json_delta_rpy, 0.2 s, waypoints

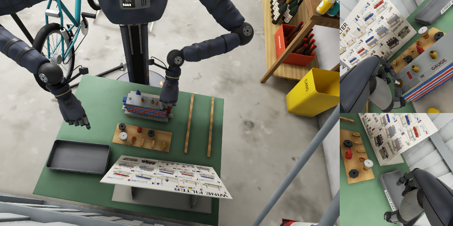R 491 -278 953, 0 0 -100, 94 35 0, 47, tips 15 5 125, 14 89 126, 6 44 74, -10 41 65, -22 39 59. L 462 68 910, 9 1 -100, -90 42 -8, 16, tips 17 -25 106, 17 -69 108, 6 -43 73, -10 -41 63, -22 -40 57. Camera 892 -66 1751, -41 16 -90, 21 97 8

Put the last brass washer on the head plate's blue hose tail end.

{"right": {"position": {"x": 0.1, "y": -0.1, "z": 0.0}, "index": {"index_x": 0.0, "index_y": 0.2, "index_z": 0.0}, "middle": {"middle_x": 0.0, "middle_y": -0.1, "middle_z": -0.1}, "ring": {"ring_x": 0.0, "ring_y": 0.0, "ring_z": -0.1}, "little": {"little_x": 0.2, "little_y": 0.3, "little_z": -0.3}}, "left": {"position": {"x": 6.0, "y": -0.8, "z": 17.2}, "rotation": {"roll": 0.0, "pitch": 0.0, "yaw": 2.3}, "thumb": {"thumb_x": -0.1, "thumb_y": 0.0, "thumb_z": 0.0}, "index": {"index_x": 0.0, "index_y": -0.1, "index_z": 0.0}, "middle": {"middle_x": 0.0, "middle_y": -0.2, "middle_z": 0.1}, "ring": {"ring_x": 0.0, "ring_y": 0.0, "ring_z": 2.0}, "little": {"little_x": 0.2, "little_y": -0.1, "little_z": 0.7}}}
